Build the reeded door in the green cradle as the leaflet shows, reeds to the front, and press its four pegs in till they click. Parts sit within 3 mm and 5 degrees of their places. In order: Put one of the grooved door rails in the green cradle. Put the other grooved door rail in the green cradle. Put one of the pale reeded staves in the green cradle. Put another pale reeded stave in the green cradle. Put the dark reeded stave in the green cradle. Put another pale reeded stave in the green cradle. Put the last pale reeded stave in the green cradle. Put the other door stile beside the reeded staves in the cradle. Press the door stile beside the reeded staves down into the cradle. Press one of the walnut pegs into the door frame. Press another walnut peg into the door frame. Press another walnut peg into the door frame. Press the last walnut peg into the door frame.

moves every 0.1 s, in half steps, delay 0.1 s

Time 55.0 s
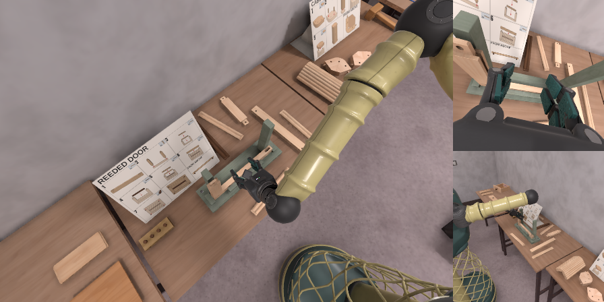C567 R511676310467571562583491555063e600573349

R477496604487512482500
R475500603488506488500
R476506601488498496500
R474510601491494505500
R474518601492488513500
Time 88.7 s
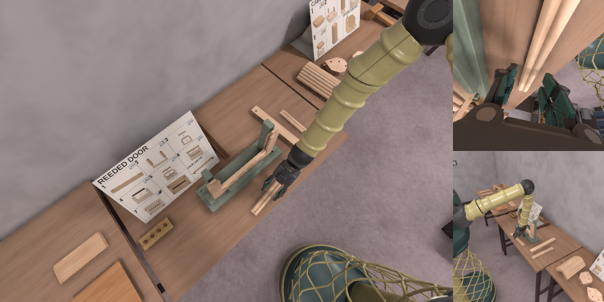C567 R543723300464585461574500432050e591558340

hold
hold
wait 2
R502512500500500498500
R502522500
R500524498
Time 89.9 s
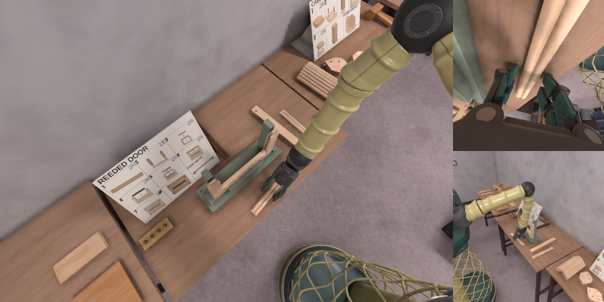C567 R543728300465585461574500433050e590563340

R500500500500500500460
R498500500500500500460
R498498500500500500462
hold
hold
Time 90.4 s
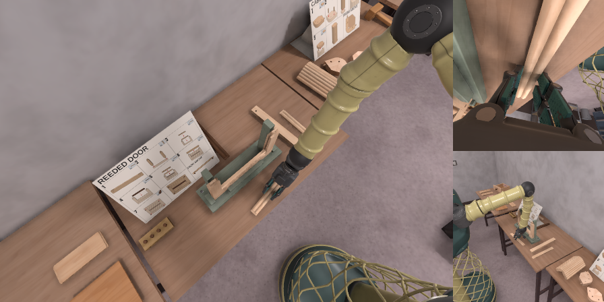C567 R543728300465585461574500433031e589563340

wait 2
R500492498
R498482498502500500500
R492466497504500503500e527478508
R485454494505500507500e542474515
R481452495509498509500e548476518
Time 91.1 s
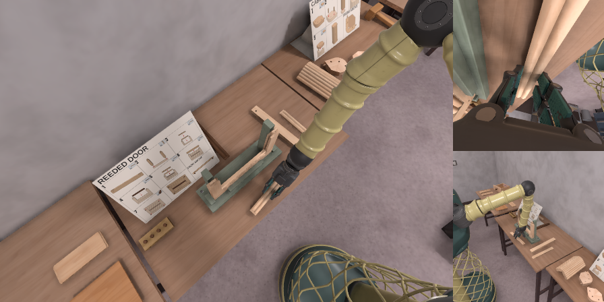C567 R542723300463585463574502432031e592560341

R481460495510498512500e514470498
R479462493512498514500
R473456492517498519500e425436427
R469448493525498524500e417432414
R466440497530498529500e428438416
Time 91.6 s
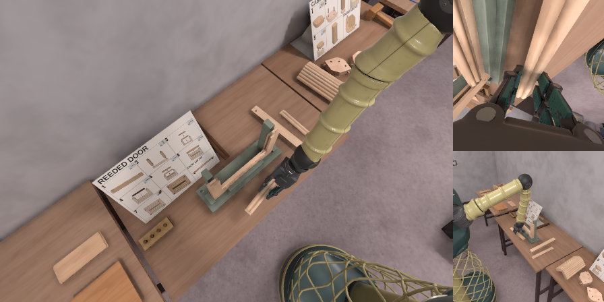C567 R536711298452583472574521435031e590548335

R464430498535498534500e428440407
R459422502540498539500e427444399
R457418501542500539500e435454402
R459416502540500539500
R461414506540500541500
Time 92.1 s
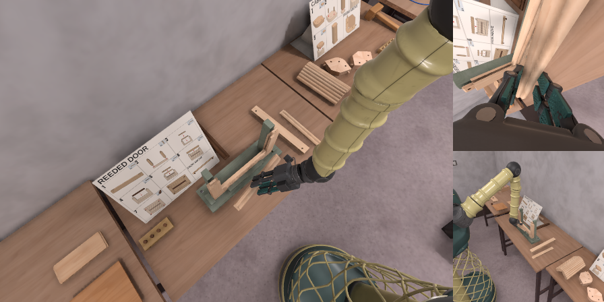C567 R525691298427568497561563452031e572532311

R464416512540502541500
R465418517540502539500
R468420521538504539500
R474426526536506538500e485510490
R481440533533506536500e487522504
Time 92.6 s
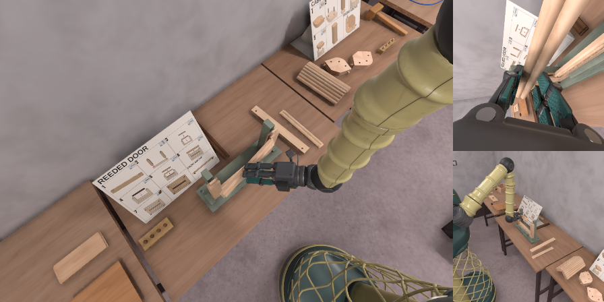C567 R516669303409536519532593480031e564527296

R487460541528506531500e486534512
R494482538522504528500e484546522
R499504530519504521500e481558527
R500514522514504516500
R502516511506502511500
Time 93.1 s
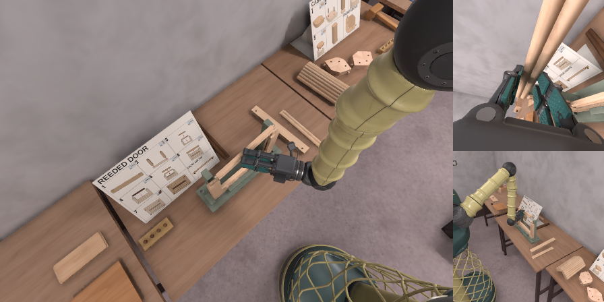C567 R514662313404508528509600502031e560536299

R502512502
R500506500502500502500
hold
hold
hold
hold
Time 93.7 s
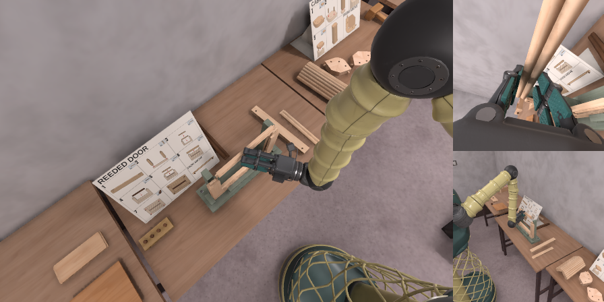C567 R514665314404504529505600504031e558542301

R500498498
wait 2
R500508500
R502520500
R502528500
R500532500
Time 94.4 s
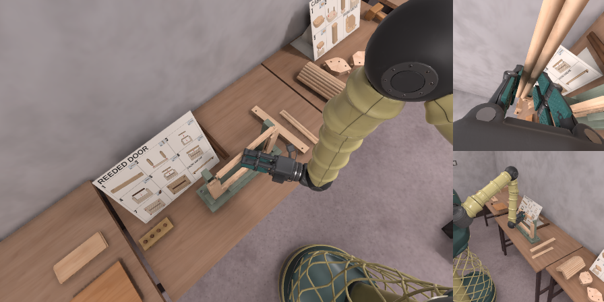C567 R514667314404504529505600504031e557544301

R500530500
R502526498
R500518498
R498514498500500502500
R496512497497500504500
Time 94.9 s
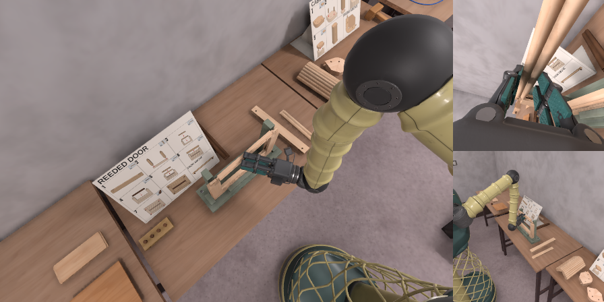C567 R514674314404503529505600504031e554552303

R498514498495500505500
R502522500495500505500
R502532500495500505500e501540520
R500544500
R502558500
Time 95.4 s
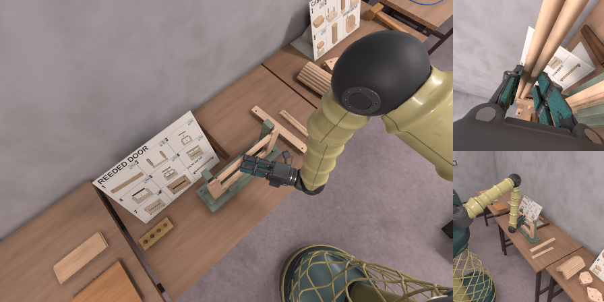C567 R514683314404500529500600500031e554563307

R500564500
R500568498
R500562498e494566509
R500550500e498552510
R502532500e497532504
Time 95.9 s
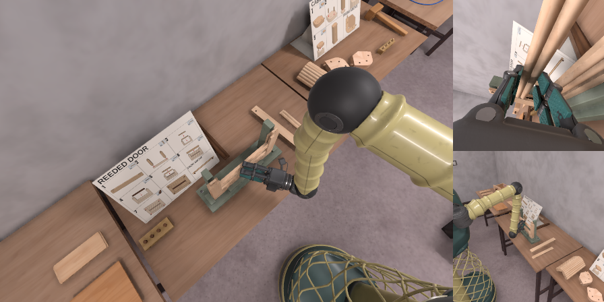C567 R514698314404500529500600500031e551578308

R502518498
R500508498500500500500
hold
R500500500
hold
R500498498500500500511
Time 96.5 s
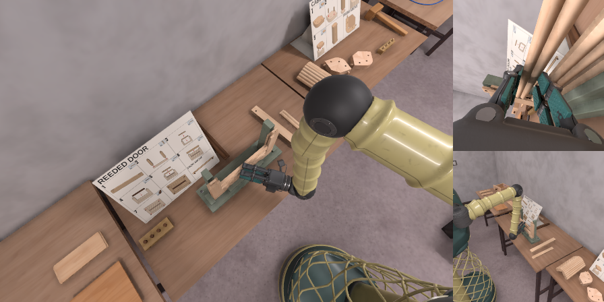C567 R514702314404500529500600500031e551583309

hold
hold
R500500500
hold
hold
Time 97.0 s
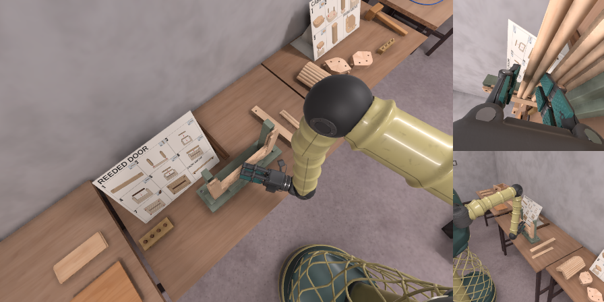C567 R514702314404500529500600500042e551583309

R500498500496500497500
R500496500491500492500
R498494502482500485500
R498492502477500480500
R498492502474500476500
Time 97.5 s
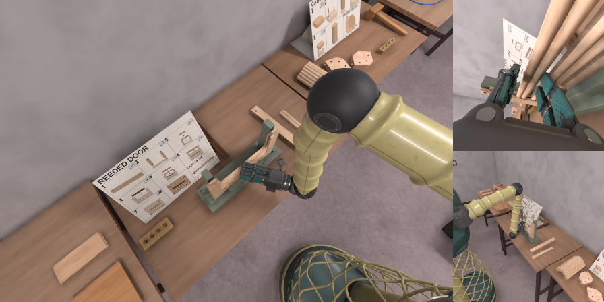C567 R514701314405510529508599490042e553575310

R498492502472500473500
R498494502472500473500
R498498502470498475500e529432507
R498502500470498475500
R500500500474500476500
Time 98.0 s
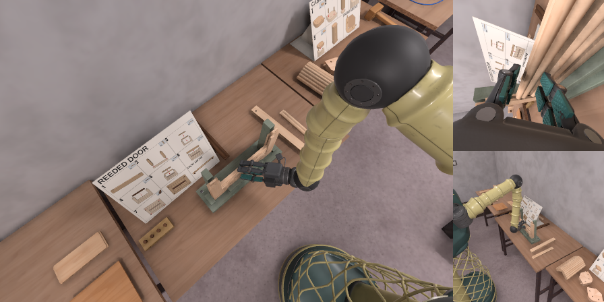C567 R513701315410539521530589464042e559556311

R505494493477500478500
R513486482481500481500
R524472474482504485500
R529462470482510489500e534440501
R526464478475522490500
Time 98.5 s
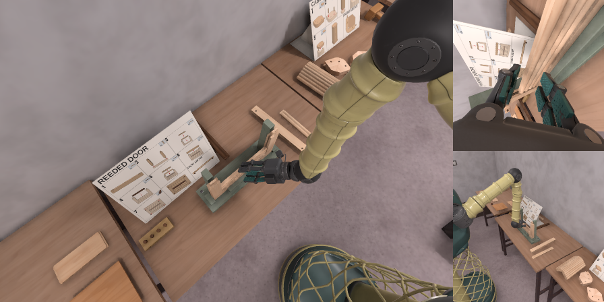C567 R516698311419556514543575449042e564545310

R520470489467536489500
R514474500463548490500
R514478504463554490500
R513480506463558492500
R513480506462560494500e533466507
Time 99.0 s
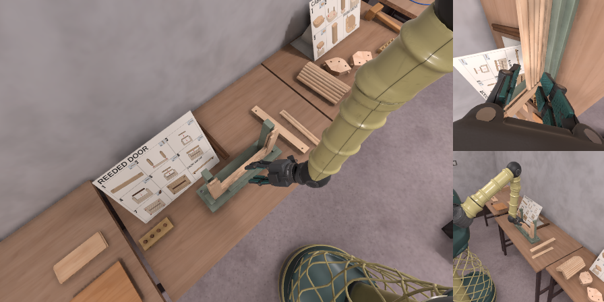C567 R522689309433570524519548414042e576529312

R513478508464560496500e532468505
R513478508466562499500e527468496
R513478508467564501500e522470491
R513478506469564501500
R513478508469564503500
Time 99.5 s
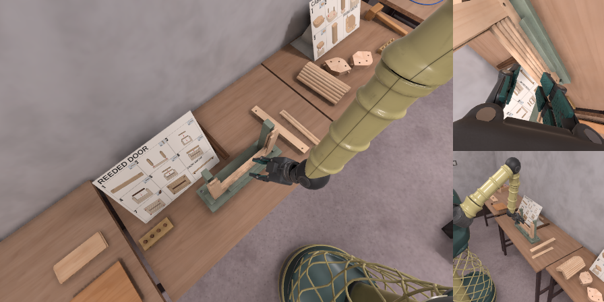C567 R526684311449580533470520407042e583522312

R513478508471564503500
R515478508473566506500
R513478508475568506500e514474486
R515478508475568506500
R515478508477568506500
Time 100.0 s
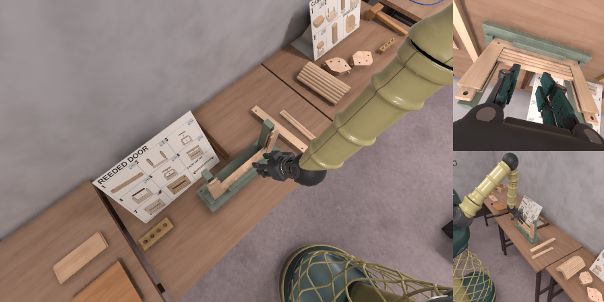C567 R530678314467587536420495440042e587515309

R515478508479568507500
R515476508479568507500e514476486
R515476506479570507500e521480495
R515478506481570507500e526486504
R515476508483570507500
